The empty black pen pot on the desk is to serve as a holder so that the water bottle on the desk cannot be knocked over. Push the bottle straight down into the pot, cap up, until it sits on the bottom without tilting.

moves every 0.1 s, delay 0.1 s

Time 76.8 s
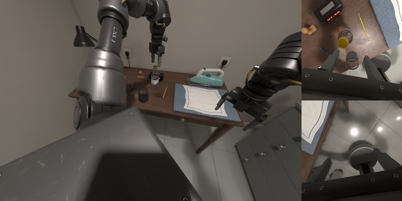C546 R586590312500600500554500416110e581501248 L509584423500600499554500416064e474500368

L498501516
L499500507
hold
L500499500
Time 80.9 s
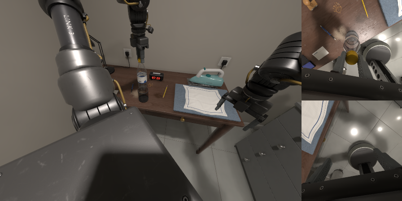C546 R586590312500600500554500416110e581501248 L485566395500600500554500416030e440488352

L501500499
hold
hold
hold
L500504500
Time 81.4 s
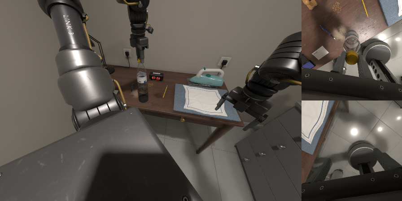C546 R586590312500600500554500416110e581501248 L485566395500600500554500416030e439488352

L500509500
L500516500
L500521500
L500527499
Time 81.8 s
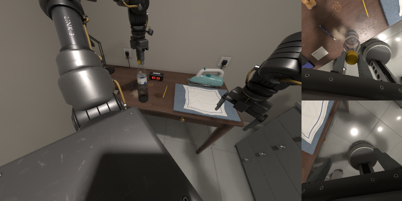C546 R586590312500600500554500416110e581501248 L485569395500600500554500416030e438490354

L500532499
L500536499
L500535500
L500532500
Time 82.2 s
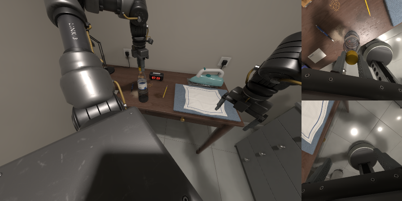C546 R586590312500600500554500416110e581501248 L485581395500600500554500416030e436497358

L500528500
L500521499
L500515499
L500509499
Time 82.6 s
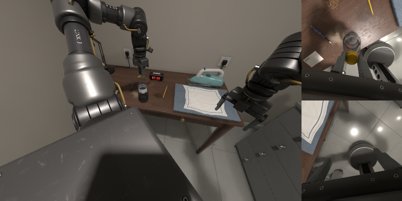C546 R586590312500600500554500416110e581501248 L485592395500600500554500416030e436503362

L500506500
hold
hold
hold
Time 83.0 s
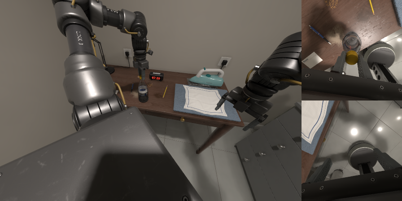C546 R586590312500600500554500416110e581501249 L485595395500600500554500416030e436505364

L500500500
hold
hold
hold
L500500500500500500534
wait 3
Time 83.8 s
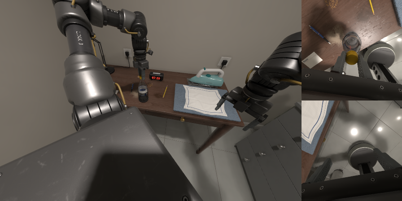C546 R586590312500600500554500416110e581501248 L485595395500600500554500416032e436505364

L500500500
hold
L500499500
L500491500
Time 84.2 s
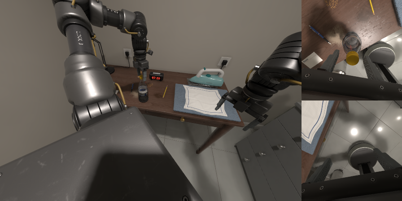C546 R586590312500600500554500416110e581501248 L485595395500600500554500416064e436505364

L500480499
L500464495
L499453490e500469478
L498454484e499464472
